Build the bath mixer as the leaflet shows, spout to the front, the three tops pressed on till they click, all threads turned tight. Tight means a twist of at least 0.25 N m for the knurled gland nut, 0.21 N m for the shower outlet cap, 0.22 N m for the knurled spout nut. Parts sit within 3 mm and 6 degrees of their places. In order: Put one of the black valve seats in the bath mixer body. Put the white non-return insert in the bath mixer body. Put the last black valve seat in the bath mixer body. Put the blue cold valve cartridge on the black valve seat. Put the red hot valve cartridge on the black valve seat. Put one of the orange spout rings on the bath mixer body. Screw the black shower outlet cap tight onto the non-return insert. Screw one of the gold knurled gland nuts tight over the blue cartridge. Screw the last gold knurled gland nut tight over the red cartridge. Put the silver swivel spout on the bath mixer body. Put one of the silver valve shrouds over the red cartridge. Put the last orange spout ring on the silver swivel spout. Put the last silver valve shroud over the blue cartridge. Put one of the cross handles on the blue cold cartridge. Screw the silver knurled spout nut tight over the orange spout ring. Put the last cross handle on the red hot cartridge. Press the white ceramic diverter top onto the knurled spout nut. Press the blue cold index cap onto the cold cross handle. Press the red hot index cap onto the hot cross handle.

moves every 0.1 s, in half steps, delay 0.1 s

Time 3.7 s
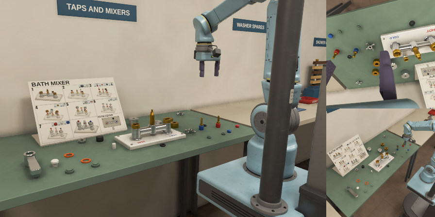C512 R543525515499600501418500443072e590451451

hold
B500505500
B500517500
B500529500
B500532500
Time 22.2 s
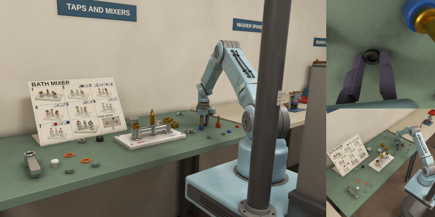C512 R558600596500600501413500451023e570501530

hold
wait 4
R497472497
R492444492
R473430474500502500500
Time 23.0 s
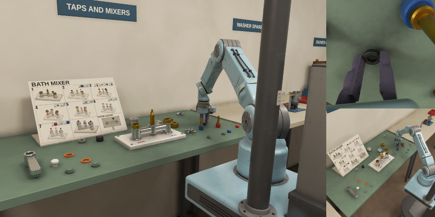C512 R557594595500600501413500451023e570497528

R452432457
R436436444500502498500
R433448439500504500500
R428460436
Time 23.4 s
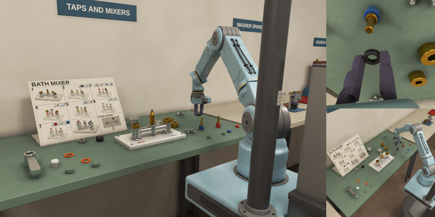C512 R545580584500600501412501453023e564485518

R425466432498502500500
R422470429498504500500
R425474430
R425478430500502500500
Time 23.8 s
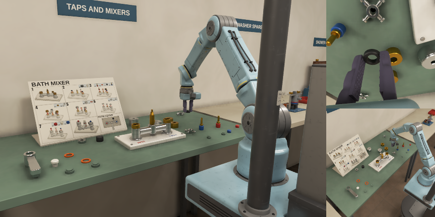C512 R528574569499600501411500455023e556477507

R420484429500502500500
R420490429500504500500
R425496432
R439506445
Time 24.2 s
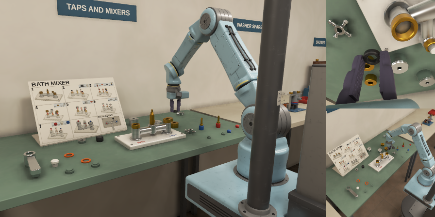C512 R511571554499600501410500457023e548473498

R457514461
R479512481498502500500
R495504495
R500500500500500500500
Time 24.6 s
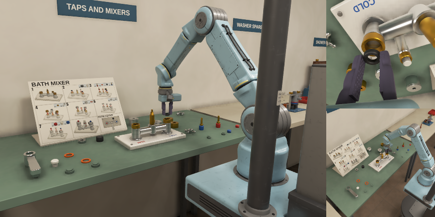C512 R505573549499600501409499458023e545474496

hold
R500502500
R500512500
R500522500
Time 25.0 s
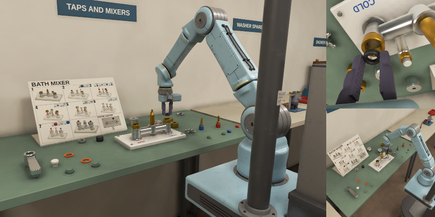C512 R505574549499600501409500458023e544474497

R500522500
R500518500
hold
hold
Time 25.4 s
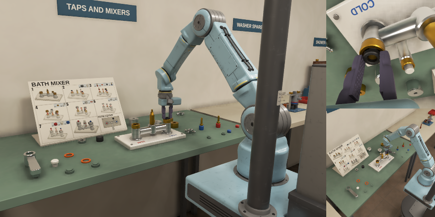C512 R505578549499600501409500458023e543476498

hold
R500500500500500500510
hold
hold
hold
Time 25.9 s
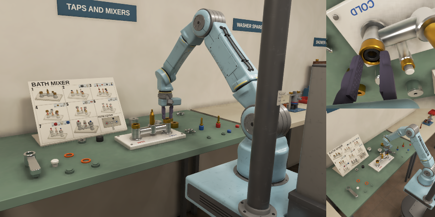C512 R505578549499600501409500458033e543476498

R502498501500500500490
R507492504
R519484510
R546484526
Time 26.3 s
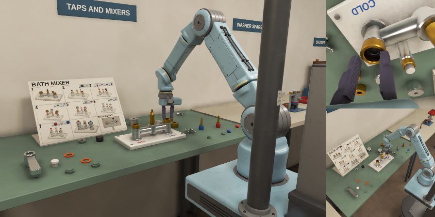C512 R506577550499600501409500458023e545475498

R574490541
R587498548
R591502549
R591504549
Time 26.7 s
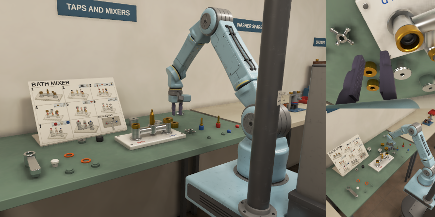C512 R522575558499600501409500458023e554474502

R591504549
R589506550
R587506548
R572506540
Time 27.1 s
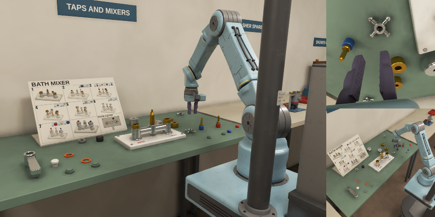C512 R542576569499600501409500458023e564476508

R552506528
R526502514
hold
hold
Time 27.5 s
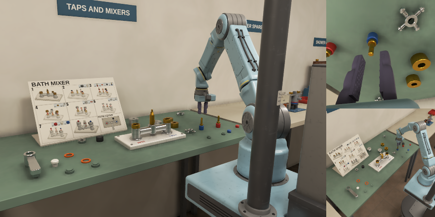C512 R551577574499600501409500458023e567477510

R500500500
R501504504
R503514520
R504530534
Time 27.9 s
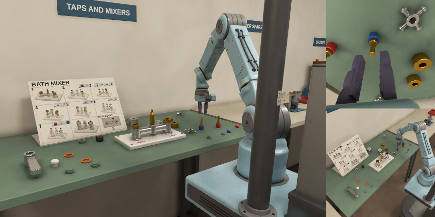C512 R552578575500600501409500458023e567478511

R505548528
R503558514
R501550504
R500536502
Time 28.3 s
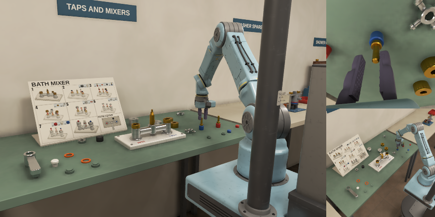C512 R553589579500600501409500458023e566485518

R502518500
hold
hold
R500500500500500500476
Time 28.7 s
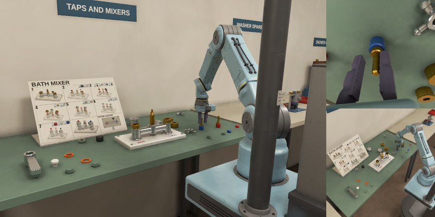C512 R553591579500600501409500458023e566486519

hold
hold
hold
hold
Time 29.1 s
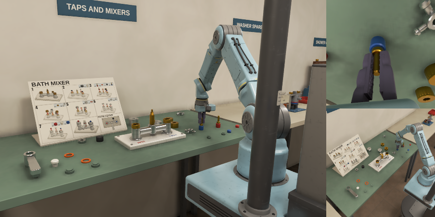C512 R553591579500600501409500458009e566487519

hold
hold
hold
R495476497
R488450493
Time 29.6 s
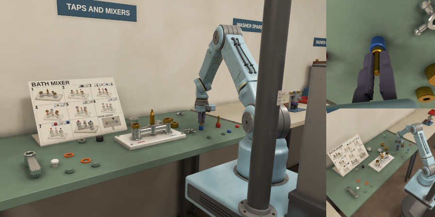C512 R553590579500600501409500458008e566486518

R468436479
R448438466
R435444457
R430450454
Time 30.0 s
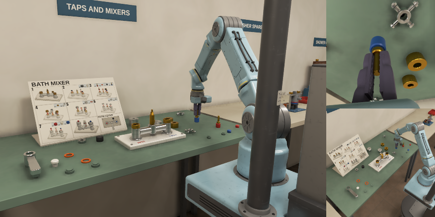C512 R542576573499600501409500458008e562477509

R426456451e477474458
R423462449
R423466447
R421470450
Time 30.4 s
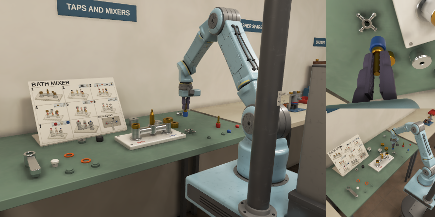C512 R526568562499600501409500458008e556472500

R421476450
R423484449
R438496458
R456508472
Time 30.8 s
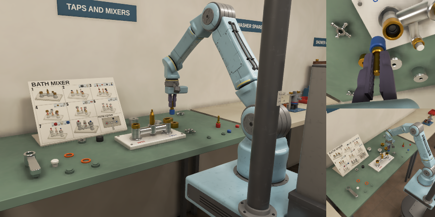C512 R509564551499600501409500458008e550471494

R478510487
hold
hold
hold
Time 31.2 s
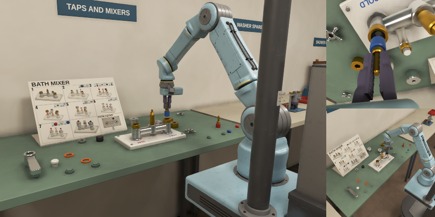C512 R507565550499600501409500458008e548471494

R500514500
R500528500
R500530500
R502522500
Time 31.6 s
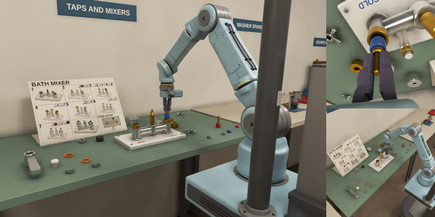C512 R506570550499600501409499458008e547473496

R500510500
hold
R500500500
hold
R500500500500500500510
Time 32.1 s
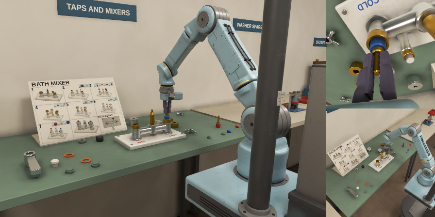C512 R507571550499600501409500458008e547473496

R500500500500500500509
hold
hold
R500496500
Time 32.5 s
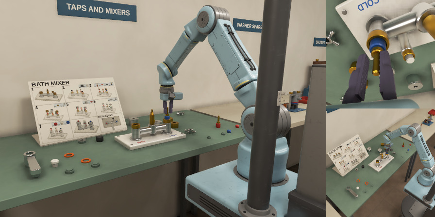C512 R507571550499600501409500458017e547473496

R498484499
R500468500500500500506
R519458512
R548460525
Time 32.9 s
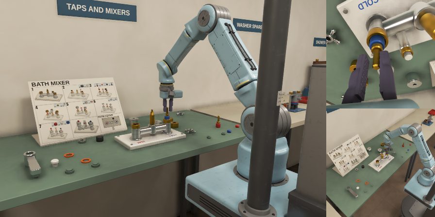C512 R507567550499600501409500458023e549471494

R572478540
R586496546
R591508549
R591512549
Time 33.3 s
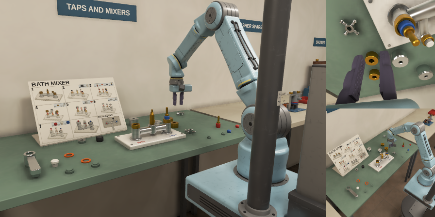C512 R523563558499600501409500458023e557470497

R591514549
R591516549
R591516549
R590518547
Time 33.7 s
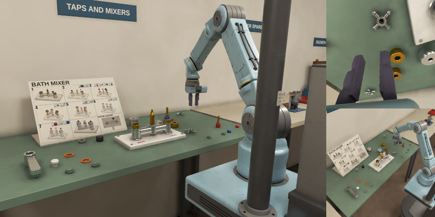C512 R543566569499600501409500458023e566472504

R588520548
R591522549
R590526547
R586528544
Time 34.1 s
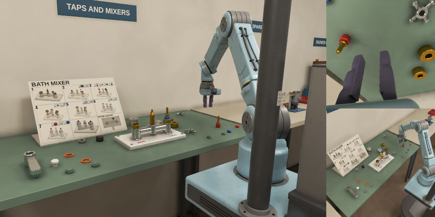C512 R563571579500600501409500458023e574477511

R567530537
R546530526
R521520511
hold
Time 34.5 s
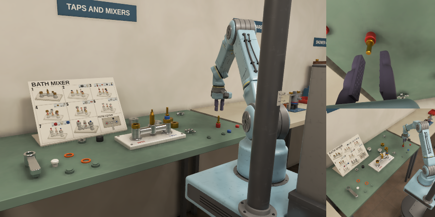C512 R576577586500600501409500457023e579482517

hold
hold
R503514520
R507530535
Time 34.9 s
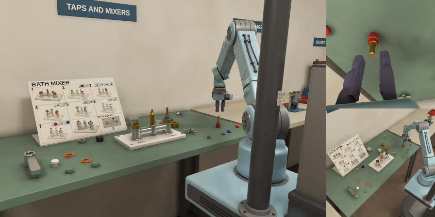C512 R577577586500600501409500458023e579484518

R505548530
R503556512
R501550504
R502536501
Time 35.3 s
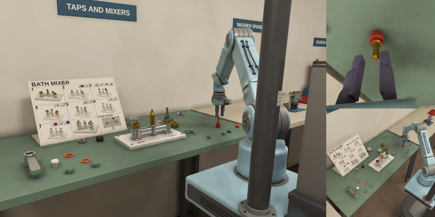C512 R578588591500600500409500458023e580491524

R502518500
R500506500
hold
R500500500501500498476
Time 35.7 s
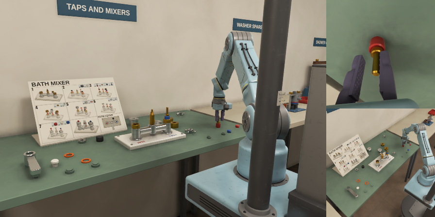C512 R578591592500600501409500458023e580492525

hold
R498500500500500500500
hold
R500500500
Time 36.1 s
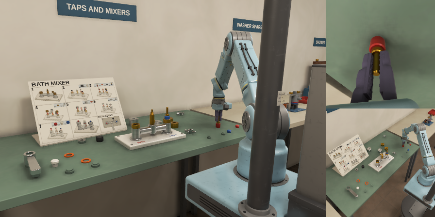C512 R578591592500600501409501458009e579492525

hold
hold
hold
R495474495
R485448489
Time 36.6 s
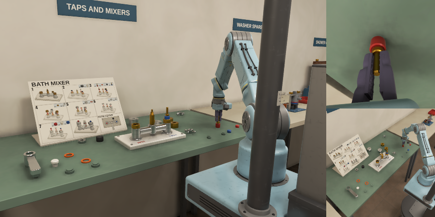C512 R578591591500600501409501458008e579491524

R463434476500498500500
R441436463
R427440455500496500500
R426444451
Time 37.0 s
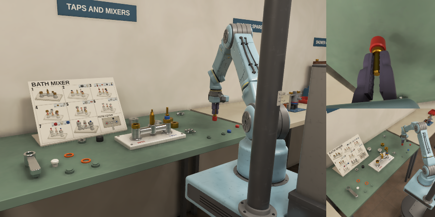C512 R568577586500600501410501457008e574481515

R424448451498498500500
R424452451498498500500
R421454450500496500500
R421454448500496500500
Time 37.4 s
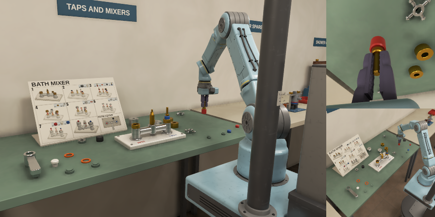C512 R551566575500600501411500455008e567473505

R419458448500496500500
R419460450
R419462448500496500500
R418464446
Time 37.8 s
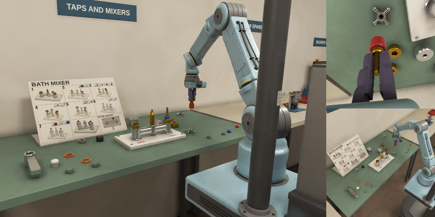C512 R533557564500600502412501453008e560468495

R416468447498496500500
R416470447
R416472447500498500500
R413476444500496500500
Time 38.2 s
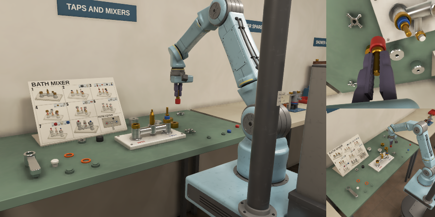C512 R515550552500600501413500451008e554466488

R413480444500496500500
R414486446500496500500
R412492444
R412502446500498500500
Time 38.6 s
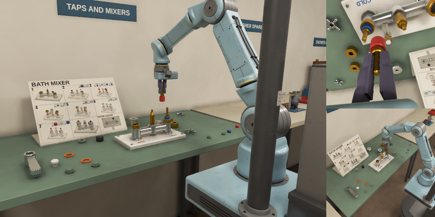C512 R496546540500600501415500448008e547466484

R414516446500496500500e460516498
R421532448
R433556457
R446572466500498500500
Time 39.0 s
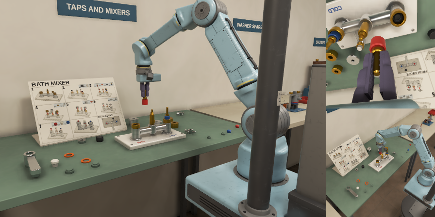C512 R478551529500600501416501447008e537471484

R468570481
R487558491500498502500
R500532498
R500510500
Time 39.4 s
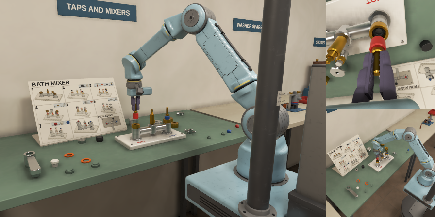C512 R472565525500600501416500445008e532475486

hold
hold
R500514500
R500528500
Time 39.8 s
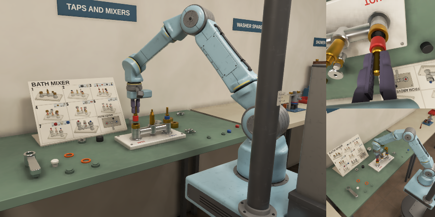C512 R471566525499600501416500445008e531475486

R500530500
R500520500
R500510500
hold
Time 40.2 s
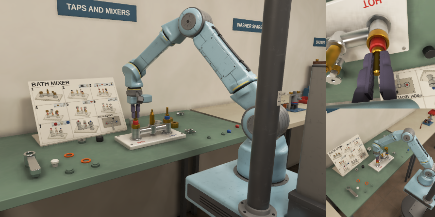C512 R471571525499600501416500445008e530477487

hold
R500500500500500500510
R500500500500500500509
hold
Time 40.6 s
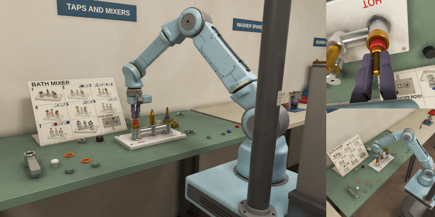C512 R471571525499600501416500445018e530477487

hold
R500496500
R498482499
R495464495500500500532
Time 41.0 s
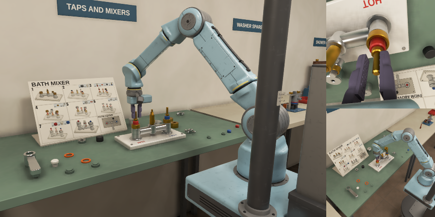C512 R471570525499600501416500445018e530477487

R486442485
R476434469
R460460446
R444494427
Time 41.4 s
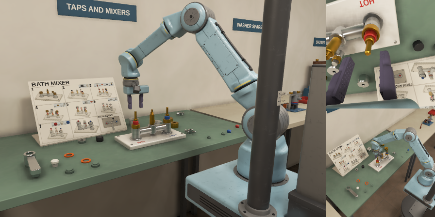C512 R466558519499600501416500445050e531473481

R436520419
R439532421
R439538423
R440542425
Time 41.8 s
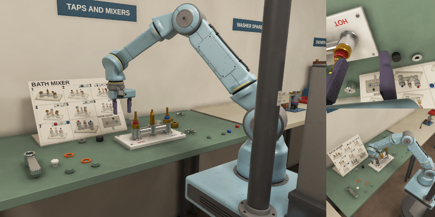C512 R452564501499600501416500445050e521478475

R442546426
R444548426
R444550427
R444554427
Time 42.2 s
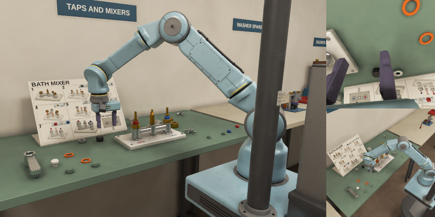C512 R439575485499600501416500445050e510485469

R446558433
R451558436
R462552450
R475544467
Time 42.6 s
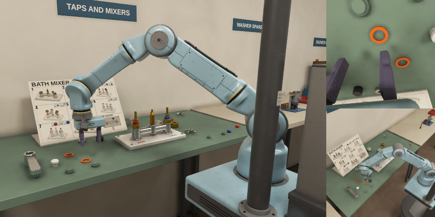C512 R429587472499600501416500445050e499496463

R488526485
hold
R500498502
hold
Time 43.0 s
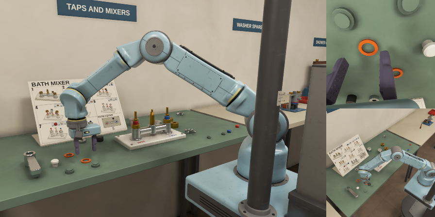C512 R427590470499600501416500445050e497498462

hold
R500500500
R499512504
R500536515
R500548516
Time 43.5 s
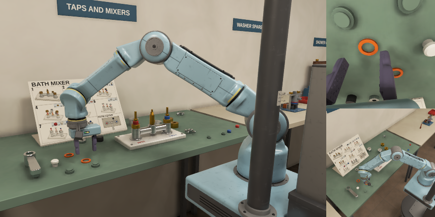C512 R427592471499600501416500445050e496500463

R501544510
R500528502
hold
hold
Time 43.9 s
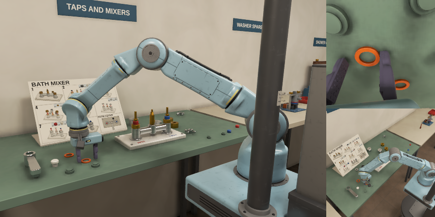C512 R427600473499600501416500445050e494504464

R502498500498500500482
hold
hold
hold
